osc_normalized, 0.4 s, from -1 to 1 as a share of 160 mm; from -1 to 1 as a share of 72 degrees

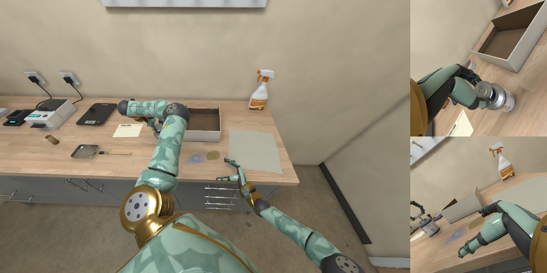R 352 214 61, -37 89 -26, 93 38 0, 81, tips 13 -10 103, 18 89 104, 3 90 105. L 261 560 131, 0 0 -100, -88 -48 0, 38, tips 13 -14 104, 18 -64 105, 3 -65 105. Camera 109 63 602, 44 48 -76, 73 -68 0

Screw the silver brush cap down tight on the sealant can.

[0.000, 0.000, 0.000, 0.000, 0.000, 0.000, -1.00, 0.000, 0.000, 0.000, 0.000, 0.000, 0.000, 0.000, 0.000, 0.000, 0.002, 0.004, -0.010, 0.000, 0.001, 0.531, 0.44, 0.002, 0.007, 0.001, 0.000, 0.000, 0.000, 0.000, 0.000, 0.000]
